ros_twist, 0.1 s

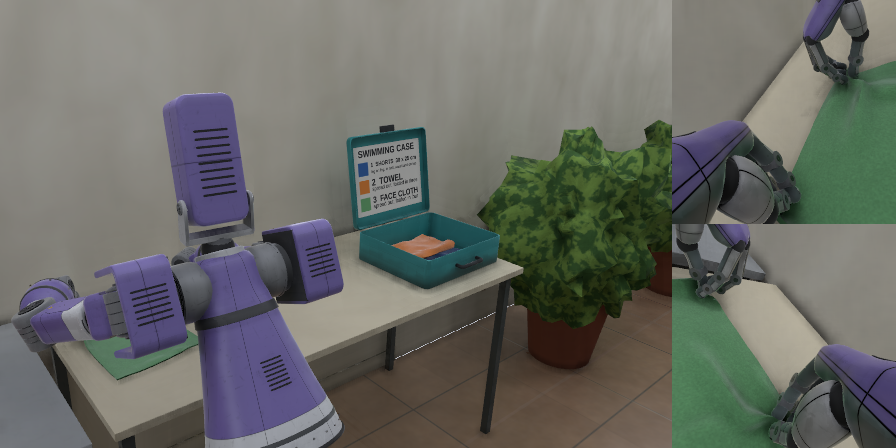R 679 -85 24, 2 1 -100, 86 51 2, 0, tips 17 42 123, 21 58 125, 3 56 125, -12 51 122. L 680 124 29, 4 -3 -100, -77 63 -5, 0, tips 14 -52 120, 24 -51 124, 4 -56 125, -13 -51 122. Base. Camera -941 529 922, 73 -60 -33, -63 -78 3

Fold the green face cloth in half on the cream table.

right_twist: {linear: {x: 0.004, y: 0.002, z: -0.006}, angular: {x: 0.02, y: -0.02, z: 0.00}}
right_gripper: {position: 0.000}
right_thumb: {thumb_x: 0.000, thumb_y: 0.000, thumb_z: 0.000}
right_index: {index_x: 0.000, index_y: 0.000, index_z: 0.000}
right_middle: {middle_x: 0.000, middle_y: 0.000, middle_z: 0.000}
right_ring: {ring_x: 0.000, ring_y: 0.000, ring_z: 0.000}
left_twist: {linear: {x: -0.002, y: -0.001, z: -0.009}, angular: {x: 0.00, y: 0.00, z: 0.00}}
left_gripper: {position: 0.000}
left_thumb: {thumb_x: -0.016, thumb_y: 0.109, thumb_z: 0.055}
left_index: {index_x: 0.005, index_y: -0.060, index_z: 0.026}
left_middle: {middle_x: 0.001, middle_y: -0.033, middle_z: 0.015}
left_ring: {ring_x: 0.000, ring_y: -0.025, ring_z: 0.000}
cmd_vel: {linear: {x: 0.000, y: 0.000}, angular: {z: 0.00}}
